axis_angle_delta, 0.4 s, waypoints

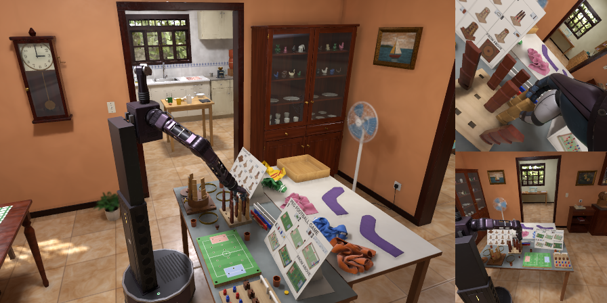R 403 -463 169, 0 0 -100, 99 -13 0, 27, tips 13 19 104, 20 59 105, 5 59 106, -9 34 56, -18 33 50. Base. Camera -534 -1723 1127, 52 77 -38, 82 -57 -2

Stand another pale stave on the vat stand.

position: -0.1 0.0 -0.5; rotation: -0.87 -0.31 -0.39 0.1; gripper: 2.0; thumb: 0.0 0.7 0.1; index: -0.1 -0.3 0.1; middle: -0.2 -0.4 0.1; ring: 0.0 0.0 0.0; little: 0.0 0.0 0.1
base: 0.0 0.0 0.0
